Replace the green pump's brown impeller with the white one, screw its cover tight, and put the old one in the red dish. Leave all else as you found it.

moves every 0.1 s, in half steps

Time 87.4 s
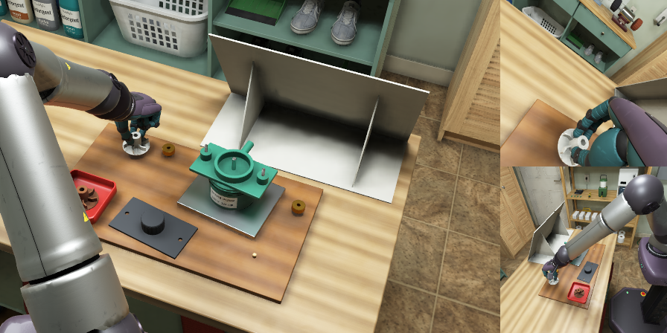C548 R454723477500600500542500591013t515532625i524557625m507562626r491540559l479539554e434610387

R546392469500502500500
R570388455
R590392444500502500500r499501499l500501499
R605406436500502500500
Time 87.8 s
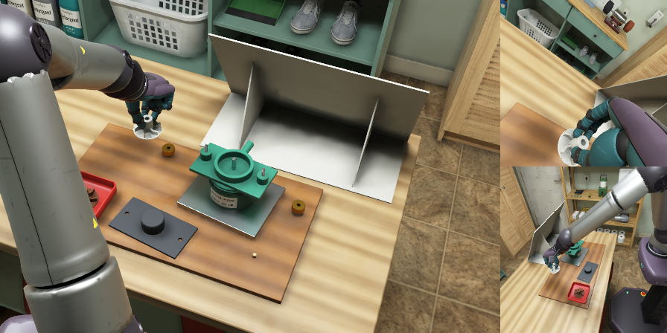C548 R463706471500600500543500591012t515532625i524557625m506561625r490541557l479540552e443598377

R615418428
R621432423500502500500r500501499l500501499
R626446420500504500500
R629462417
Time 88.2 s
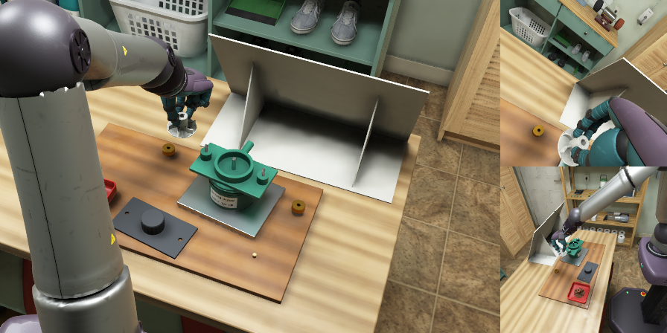C548 R482694460500600500544500590012t515532625i524557625m506561625r490542556l478542551e456589365

R631478418
R618502425500502500500
R596526439498502499500
R564538457
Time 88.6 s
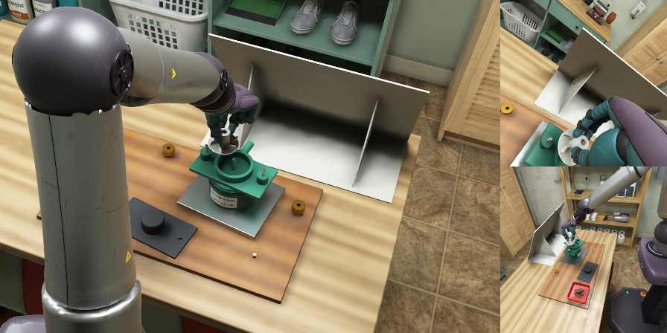C548 R501693448500600500545500589012t515532625i524557625m506561625r490542556l478542551e467586358

hold
R513514489
hold
hold
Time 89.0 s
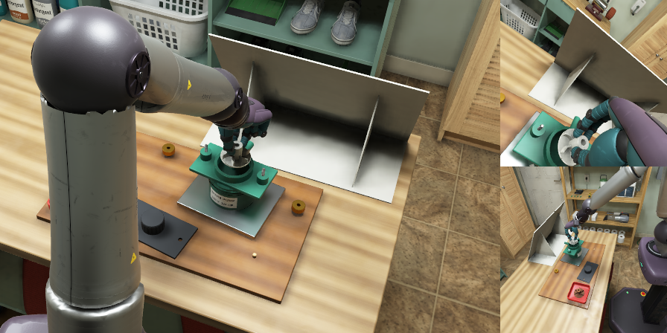C548 R505697446500600499545501589012t515532625i524557625m506561625r490542556l478542551e470586359

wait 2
R500500500502500501500
R498502499
R498508499
R499512498
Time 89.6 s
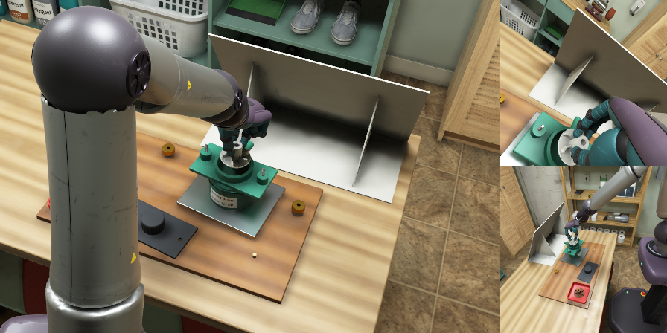C548 R505697446500600500545500589012t515532625i524557625m506561625r490542556l478542551e470587359

R501514498
R501514498
R501514498
R501514498
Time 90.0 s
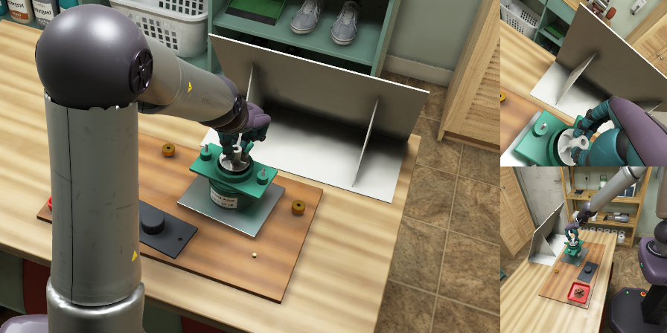C548 R505700446500600500545500589012t515532625i524557625m506561625r490542556l478542551e470587361

R501514498
R501514498
R501514498
R501514498
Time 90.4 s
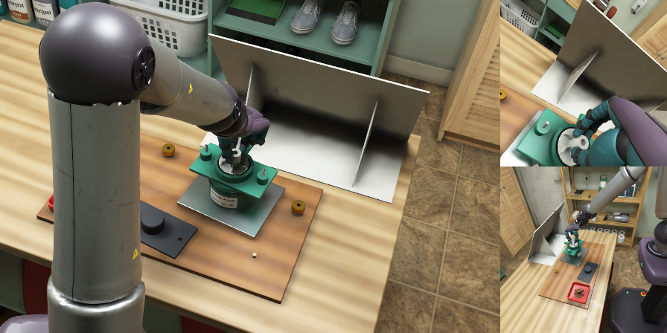C548 R505702446500600500545500589012t515532625i524557625m506561625r490542556l478542551e470588363

R501514498
R501514498
R501516496
R503514497
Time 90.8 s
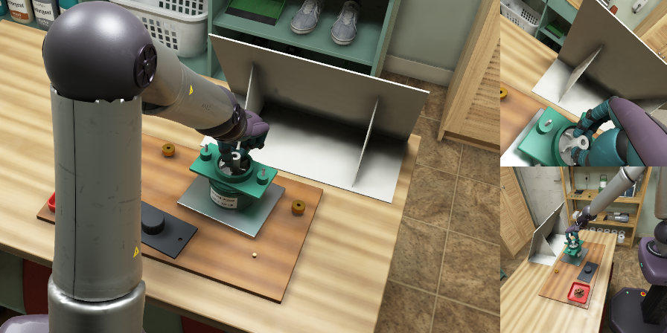C548 R505705446500600500545500589012t515532625i524557625m506561625r490542556l478542551e471589365

R503510497
hold
Rt500515495i498494498m500493497r500501500
Rt501517495i498493498m500492497
Rt501518494i498492497m500491496
hold
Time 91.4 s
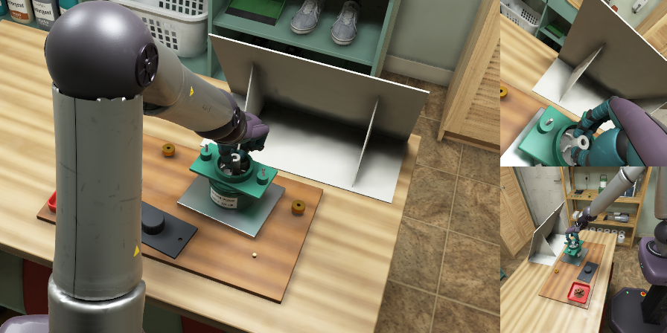C548 R505706446500600500545500589012t516532624i524557625m507561625r490543556l478542551e471589366

R501498498
hold
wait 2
R503502497500502500500t500511497i499496499m500495498
Rt500502500i500499500m500499500
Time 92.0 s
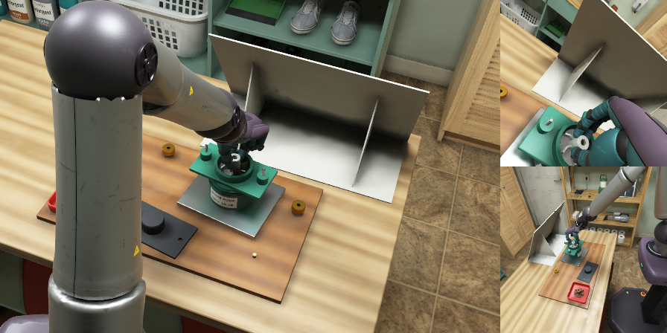C548 R505706446500600500546500589013t516532625i524557625m507561625r490543556l478542551e471589366

Rt500498500i500502500m500502500
R501500496t500497500i500504500m500504500
R501484496501498498500t500493500i500511500m500508500r500499501l500499501
R498464493t500491499i500513499m500508500r500498504
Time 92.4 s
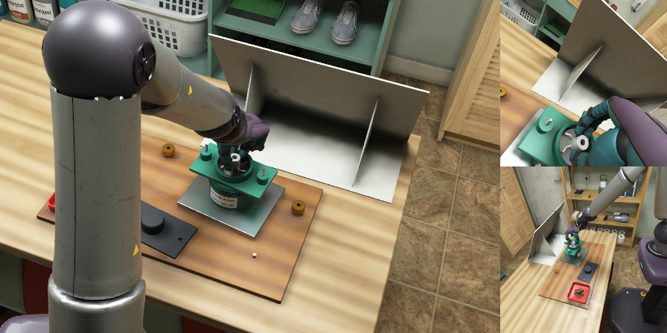C548 R505705446500600500546500589026t515526625i524565626m507568625r490542557l478541551e470589366

R474450482t500495499i500509499m500504500r500499503l500499504
R446454469500500500500t500497500i500504500m500503500r500499507l500499503
R420474457t500488500i500512500m500513500r500499505l501499506
R408498450r500499505l500500503
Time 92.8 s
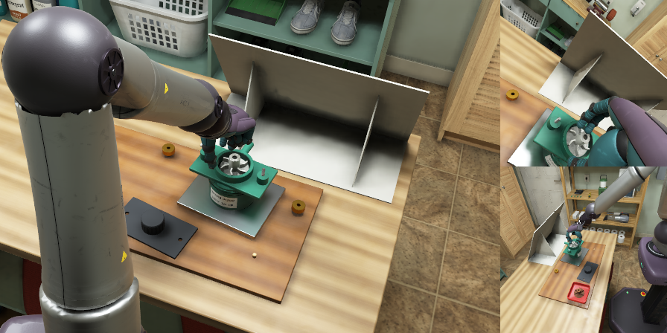C548 R497699441500600500546500589047t515516624i524578625m507578625r490540564l479540557e464586358

R401518446i500509500l500500503
R399536445l500500502
R399550445
R401574446
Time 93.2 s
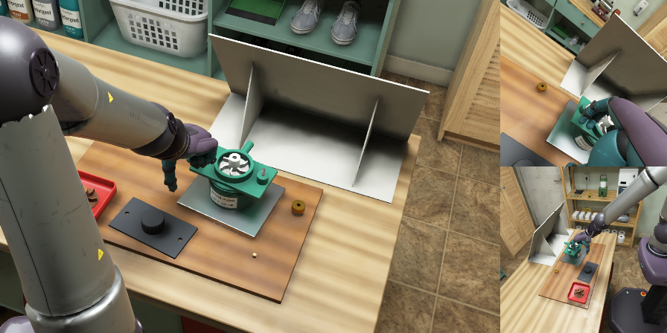C548 R481705433500600500546500589058t515510624i524583625m507583625r490540566l478540559e450586354

R406592449500502500500l501499501
R427602457
R452598470
R476572481
